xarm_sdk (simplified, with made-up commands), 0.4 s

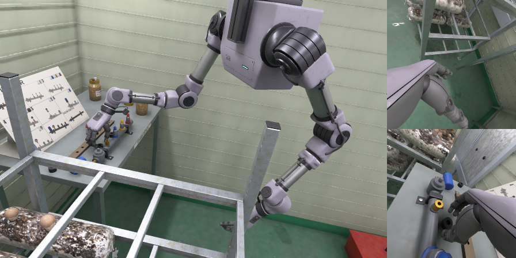R 544 -254 913, 0 0 -100, 82 58 0, 44, tips 15 18 124, 23 76 125, 5 76 125, -11 40 67, -27 38 60. L 49 136 758, 29 -85 -44, -56 -52 64, 96, tips 15 12 123, 26 -105 124, 5 -106 125, -16 -106 122, -40 -102 103. Base. Camera 547 742 1546, -36 -80 -48, -93 34 13
right.set_servo_cartesian([544.0, -253.8, 913.1, -179.9, -0.1, 125.2])
right.set_gripper_position(385)
right.move_thumb(14.8, 17.6, 124.4)
right.move_index(23.1, 76.1, 125.2)
right.move_middle(5.0, 76.1, 125.1)
right.move_ring(-11.3, 40.0, 66.5)
right.move_little(-27.0, 37.7, 59.8)
left.set_servo_cartesian([49.5, 135.9, 758.4, 124.7, -38.8, -4.7])
left.set_gripper_position(850)
left.move_thumb(15.0, 12.0, 123.1)
left.move_index(25.9, -105.5, 124.4)
left.move_middle(5.0, -106.2, 125.3)
left.move_ring(-16.1, -106.3, 121.7)
left.move_little(-39.7, -102.0, 103.2)
base.move(0.0, 0.0, 0.0)

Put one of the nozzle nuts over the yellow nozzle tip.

right.set_servo_cartesian([544.2, -254.3, 896.5, -180.0, 0.0, 125.3])
right.set_gripper_position(384)
right.move_thumb(14.9, 17.5, 124.4)
right.move_index(23.1, 76.5, 125.2)
right.move_middle(5.0, 75.5, 125.3)
right.move_ring(-11.3, 40.8, 65.9)
right.move_little(-27.1, 37.7, 60.1)
left.set_servo_cartesian([49.5, 135.8, 758.5, 124.6, -38.8, -4.7])
left.move_index(25.9, -105.4, 124.4)
base.move(0.2, 0.0, 0.0)
